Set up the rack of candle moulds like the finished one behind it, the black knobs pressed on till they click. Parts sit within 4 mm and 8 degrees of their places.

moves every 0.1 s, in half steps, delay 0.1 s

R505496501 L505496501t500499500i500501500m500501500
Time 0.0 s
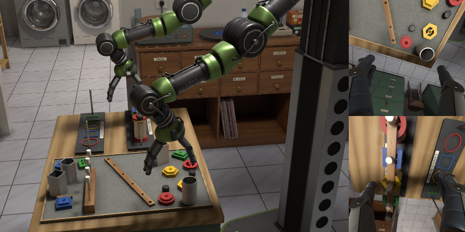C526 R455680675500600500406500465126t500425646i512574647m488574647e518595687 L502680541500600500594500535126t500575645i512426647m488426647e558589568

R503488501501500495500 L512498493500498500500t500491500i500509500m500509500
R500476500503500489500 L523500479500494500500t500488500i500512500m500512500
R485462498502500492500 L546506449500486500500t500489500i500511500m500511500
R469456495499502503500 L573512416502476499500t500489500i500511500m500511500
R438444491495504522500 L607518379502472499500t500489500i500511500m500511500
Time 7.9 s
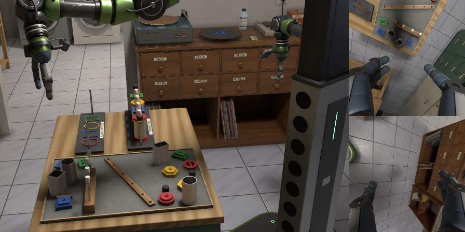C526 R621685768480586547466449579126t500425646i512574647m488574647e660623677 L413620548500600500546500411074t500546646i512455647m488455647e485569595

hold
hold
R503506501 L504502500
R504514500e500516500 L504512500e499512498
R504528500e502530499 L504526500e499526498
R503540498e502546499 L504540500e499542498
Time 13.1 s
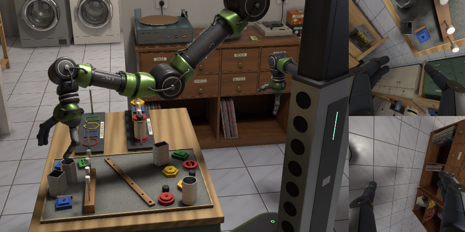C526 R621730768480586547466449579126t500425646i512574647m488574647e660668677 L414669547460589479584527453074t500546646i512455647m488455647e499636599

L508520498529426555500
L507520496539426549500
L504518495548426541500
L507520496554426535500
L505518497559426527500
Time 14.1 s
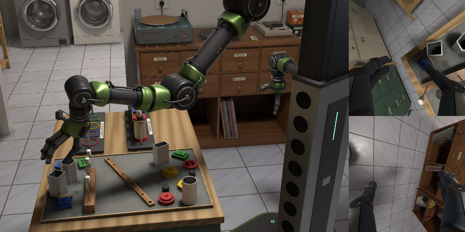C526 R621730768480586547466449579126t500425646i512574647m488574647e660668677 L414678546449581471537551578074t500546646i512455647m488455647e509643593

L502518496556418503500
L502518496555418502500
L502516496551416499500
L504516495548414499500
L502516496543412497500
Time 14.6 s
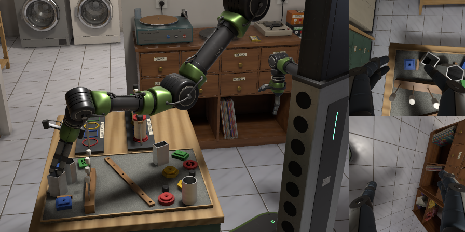C526 R621730768480586547466449579126t500425646i512574647m488574647e660668677 L415683545464591479479514597074t500546646i512455647m488455647e509640588

L503520498542410496500
L503518498538408493500
L502518496535408493500
L502518496531408490500
L502518496529408490500
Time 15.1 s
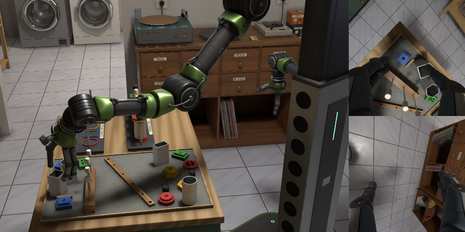C526 R621730768480586547466449579126t500425646i512574647m488574647e660668677 L415687544480597488423492563074t500546646i512455647m488455647e510642589

L502518499523410488500
L501516497520412488500
L502514499516422488500
L501510497513432487500
L502510499509446488500
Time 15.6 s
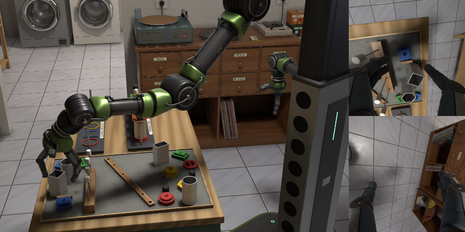C526 R621730768480586547466449579126t500425646i512574647m488574647e660668677 L415691544494600496400494507074t500546646i512455647m488455647e509642591

L502506499505456490500
L503506501503470493500
L503502501502480496500
hold
hold
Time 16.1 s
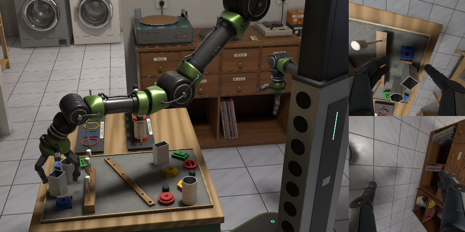C526 R621730768480586547466449579126t500425646i512574647m488574647e660668677 L415693544501600500403502475074t500546646i512455647m488455647e506640592

L503498498500498500500
hold
hold
L503498501
R503510501e500510500 L503508501e497508499
R503526501e500526500 L503524501e497524499
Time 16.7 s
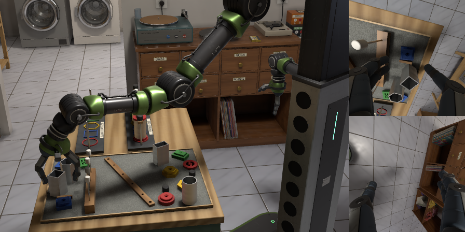C526 R621730768480586547466449579126t500425646i512574647m488574647e660668677 L415693543502600501403502474074t500546646i512455647m488455647e506639592

R503546501e500542500 L503544501e497540499
R502558499e500550500 L503556501e497548499
R502562499e500552500 L503558501e499550498
R502556499e500552500 L503554501e499550498
R503544501e500552500 L503542501e499550498
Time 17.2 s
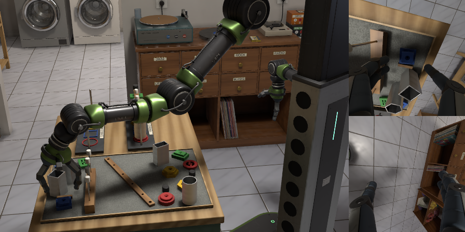C526 R621739768480586547466449579126t500425646i512574647m488574647e660676677 L415702543502600501403502474074t500546646i512455647m488455647e506647592

R503526501e502540499 L503524501e497538499
hold
hold
hold
hold
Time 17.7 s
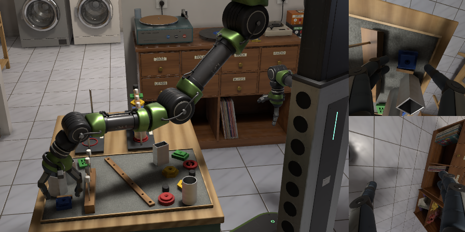C526 R621745768480586547466449579126t500425646i512574647m488574647e660683677 L415708544502600501403502474074t500546646i512455647m488455647e506655592

hold
L502516499t500495500i500505500m500505500
L502532499
L502544499
L502540499t500495500i500505500m500505500
L503528501t500495500i500505500m500505500
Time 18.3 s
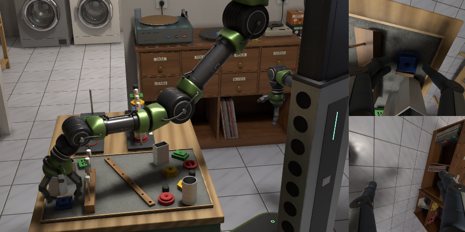C526 R621745768480586547466449579126t500425646i512574647m488574647e660683677 L415713543502600501403502474065t500542646i512459647m488459647e506654592

L503516501t500495500i500505500m500505500
Lt500495500i500505500m500505500
L503500501t500495500i500505500m500505500
Lt500495500i500505500m500505500
Lt500495500i500506500m500506500
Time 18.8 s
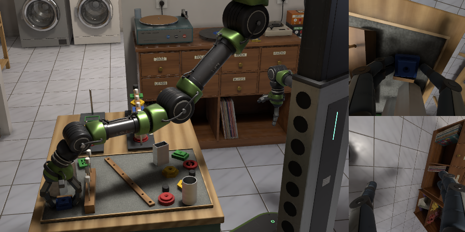C526 R621745768480586547466449579126t500425646i512574647m488574647e660683677 L415716543501600500403501474054t500537646i512466647m488466647e506654592

Lt500495500i500506500m500506500
Lt500494500i500506500m500506500
Lt500499500i500506500m500506500
L505498501t500494499i500504499m500504499
L505484501t500487497i500508498m500508498
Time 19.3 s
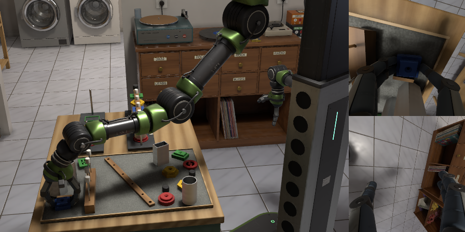C526 R621745768480586547466449579126t500425646i512574647m488574647e660683677 L415716543501600500403501474045t500535646i512473647m488473647e506654592

L503462501501502497500t500481495i500511497m500511497
L500422500500504500500t500483495
L501390502500506500500t500483495i500513496m500513496
L502370508500510500500t500484496
L504370518500514500500i500514496m500514496
